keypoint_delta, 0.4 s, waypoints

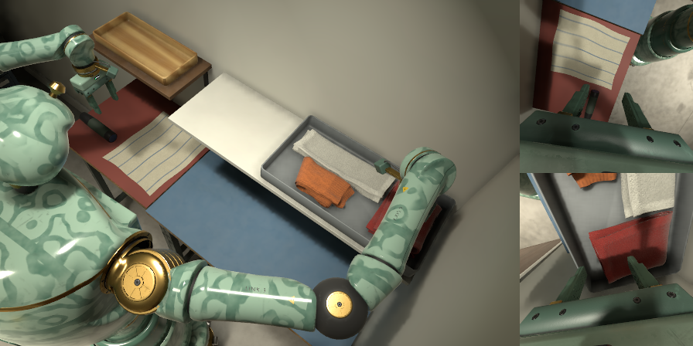R 352 764 366, 11 99 0, 61 -7 79, 74. L -427 891 807, 12 99 -9, -55 -1 -84, 60. Base. Camera 1960, 4 84 54, 100 -5 0

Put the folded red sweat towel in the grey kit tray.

R491464496467495489479510505 L500500500 B500500500
